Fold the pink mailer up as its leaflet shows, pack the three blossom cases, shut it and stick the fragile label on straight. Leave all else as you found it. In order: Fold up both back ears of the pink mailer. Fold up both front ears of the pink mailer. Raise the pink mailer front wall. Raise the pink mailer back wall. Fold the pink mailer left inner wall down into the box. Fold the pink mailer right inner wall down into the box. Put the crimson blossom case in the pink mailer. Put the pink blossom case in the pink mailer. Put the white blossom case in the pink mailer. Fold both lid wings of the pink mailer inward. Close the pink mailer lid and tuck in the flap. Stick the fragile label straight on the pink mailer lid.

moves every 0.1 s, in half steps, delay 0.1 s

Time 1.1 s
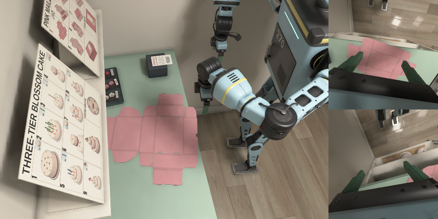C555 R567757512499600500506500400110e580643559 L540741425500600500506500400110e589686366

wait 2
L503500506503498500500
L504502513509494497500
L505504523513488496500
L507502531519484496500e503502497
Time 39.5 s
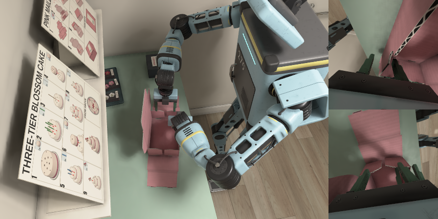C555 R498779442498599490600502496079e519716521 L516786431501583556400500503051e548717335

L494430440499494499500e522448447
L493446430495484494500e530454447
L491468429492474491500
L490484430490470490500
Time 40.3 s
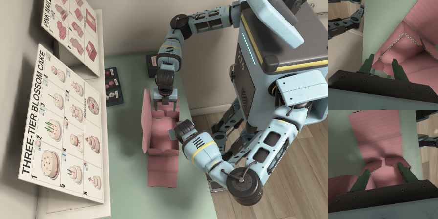C555 R498779442498599490600502496079e519716521 L514773404493589546405508470051e559704319

L491498432488466490500
L493496433489466488500e525478480
L491498432489466488500
L490498433490466490500
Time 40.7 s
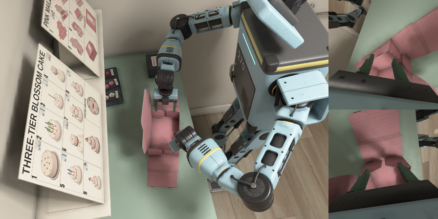C555 R498779442498599490600502496079e519716521 L513772390489593536417512446051e565701313

L487502433488466490500
L480502431488466490500
L474504431489466488500
L473506432490466490500
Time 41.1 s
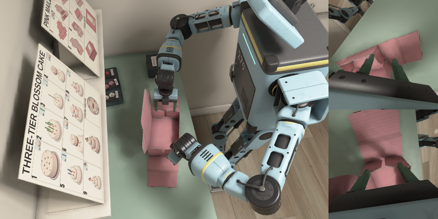C555 R498779442498599490600502496079e519716521 L510772375489596525434512425051e569698310

L471506434489466491500
L470506432488466490500
L470506432488466490500e490490504
L471506434488466490500
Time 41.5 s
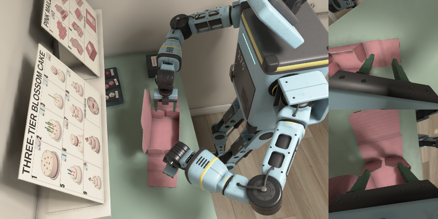C555 R498779442498599490600502496079e519716521 L503773358491599514460509409051e569697310

L471506434490466490500
L473506432490466490500
L473506432488466490500
L473506435488466490500
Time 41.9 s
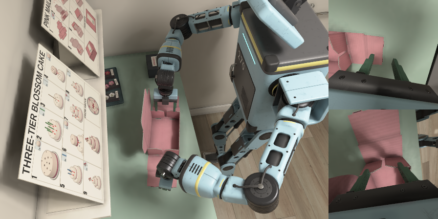C555 R498779442498599490600502496079e519716521 L498774344496600504485504401051e567696312

L478504450490474493500
L488504476496488496500
L496502493
L499502499
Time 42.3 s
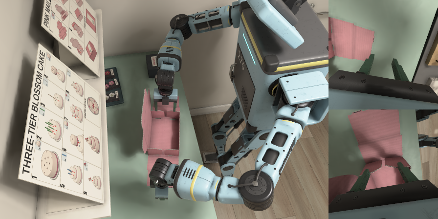C555 R498779442498599490600502496079e519716521 L495774337500600500497500400051e564697313

hold
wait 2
L494504500
hold
hold
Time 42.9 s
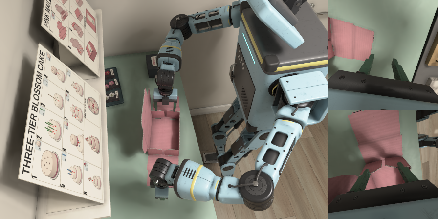C555 R498779442498599490600502496079e519716521 L495774337500600500497500400051e564697313

hold
L494542500
L492578500500502500500e480528516
L491592503e475534523
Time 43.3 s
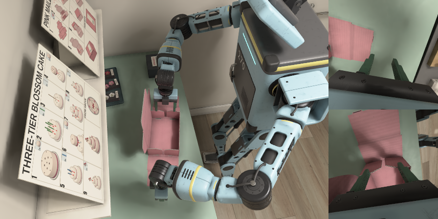C555 R498779442498599490600502496079e519716521 L495780337500600500497500400051e563698314

L490582504500502500500e478534523
L494558503
L497534503
L496518501
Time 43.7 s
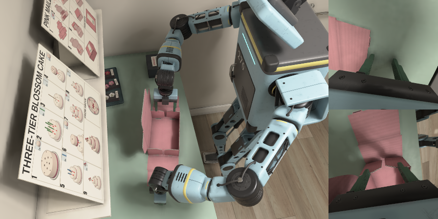C555 R498779442498599490600502496079e519716521 L493795338500600500495500400051e559705319

L497520503
hold
hold
L499510514
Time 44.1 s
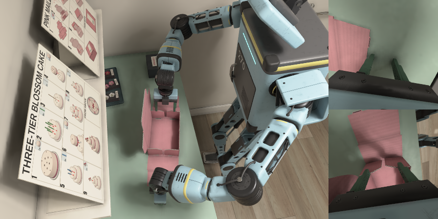C555 R498779442498599490600502496079e519716521 L493796338500600500495500400050e559706319

L500506527
L499506528
L498504518
L497500511501502499500
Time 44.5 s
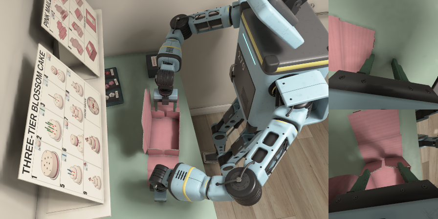C555 R498779442498599490600502496079e519716521 L494796341500600500496500400048e558706319

L497496511504502499500
L497488511510500499500
L497480514516500499500
L497476517521500499500
